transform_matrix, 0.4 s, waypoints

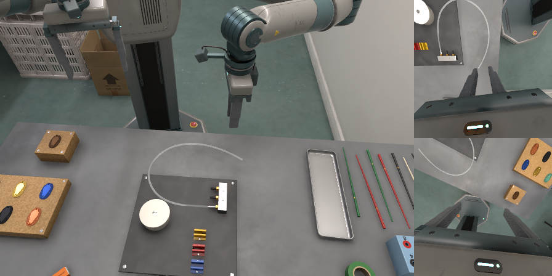R 388 -123 262, 1 0 -100, 0 -100 0, 128. L 542 211 163, 0 0 -100, -99 15 0, 32. Camera 1033 23 709, -62 15 -77, 22 98 1
right matrix: 1.000 -0.001 0.008 0.388 -0.001 -1.000 0.000 -0.123 0.008 0.000 -1.000 0.262; gripper: 0.128
left matrix: -0.150 -0.989 -0.001 0.542 -0.989 0.150 0.003 0.211 -0.003 0.001 -1.000 0.163; gripper: 0.032

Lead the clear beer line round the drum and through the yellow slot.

right matrix: 1.000 -0.001 -0.001 0.355 -0.001 -1.000 -0.001 -0.131 -0.001 0.001 -1.000 0.283
left matrix: -0.866 -0.500 -0.001 0.519 -0.500 0.866 0.002 0.131 0.000 0.002 -1.000 0.139
